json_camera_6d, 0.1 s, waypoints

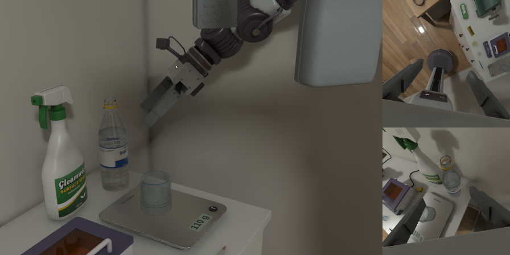R -94 -34 955, -70 70 12, -16 -32 93, 104. L 28 -45 181, 0 93 37, -27 -35 90, 104. Camera 508, 0 -93 -37
{"right": {"position": [-0.094, -0.034, 0.955], "rotation": [-0.692, -0.638, -0.337, -0.157, -0.323, 0.933], "gripper": 0.104}, "left": {"position": [0.028, -0.045, 0.181], "rotation": [-0.963, 0.097, -0.250, -0.268, -0.354, 0.896], "gripper": 0.104}}

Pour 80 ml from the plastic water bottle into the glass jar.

{"right": {"position": [-0.091, -0.031, 0.968], "rotation": [-0.679, -0.642, -0.355, -0.151, -0.351, 0.924], "gripper": 0.104}, "left": {"position": [0.028, -0.045, 0.180], "rotation": [-0.964, 0.095, -0.250, -0.268, -0.355, 0.896], "gripper": 0.104}}
